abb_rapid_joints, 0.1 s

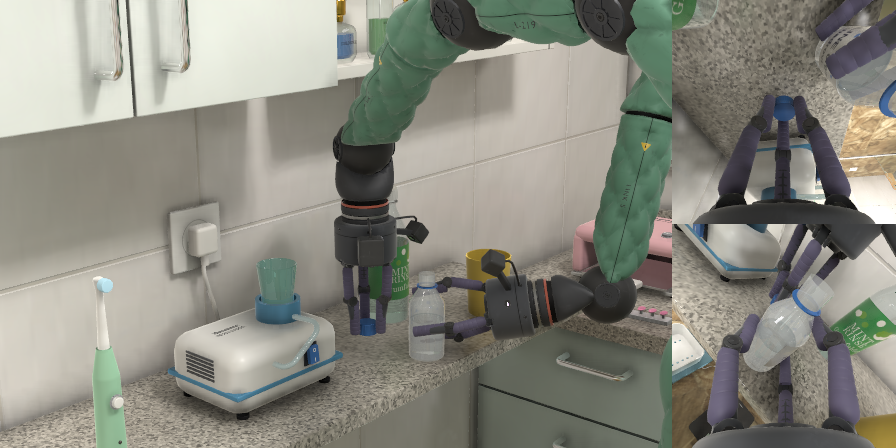R joints 9 39 66 73 143 67 -80, 571 -6 980, 83 53 -19, 39 -29 88, 63. L joints -9 53 32 51 -26 51 136, 630 43 976, -1 0 -100, -95 -32 1, 26. Torso joints 402. Camera -232 1017 1463, 66 -70 -26, -73 -68 -2
T_ROB_R: MoveAbsJ [9.0,38.6,66.3,72.7,142.8,67.0,-79.9], vmax, fine, tool0;
T_ROB_R: g_MoveTo 62.5;
T_ROB_L: MoveAbsJ [-9.4,53.0,31.9,51.4,-26.0,50.5,136.2], vmax, fine, tool0;
T_ROB_L: g_MoveTo 25.9;
Set_torso [401.8];

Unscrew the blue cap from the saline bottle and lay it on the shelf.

T_ROB_R: MoveAbsJ [9.1,38.7,66.3,72.6,142.8,67.0,-79.8], vmax, fine, tool0;
T_ROB_R: g_MoveTo 53.3;
T_ROB_L: MoveAbsJ [-8.5,55.7,32.3,49.9,-27.1,48.3,136.6], vmax, fine, tool0;
T_ROB_L: g_MoveTo 0.0;
